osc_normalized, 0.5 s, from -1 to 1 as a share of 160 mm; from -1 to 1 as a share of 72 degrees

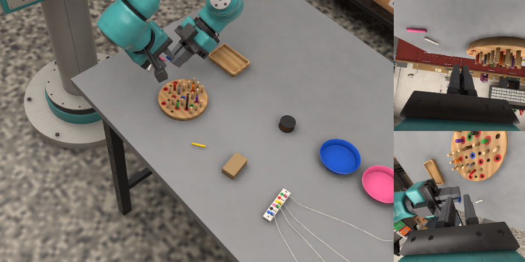R 691 -4 117, 0 56 -83, 0 -83 -56, 20. L 680 40 72, 1 -79 -62, 100 0 1, 5. Camera 1395 -447 990, -45 36 -82, 57 82 5

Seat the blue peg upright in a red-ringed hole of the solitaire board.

[0.001, 0.060, -0.074, -0.011, -0.003, 0.001, 0.58, 0.000, 0.001, 0.000, 0.000, 0.000, 0.000, 1.00]
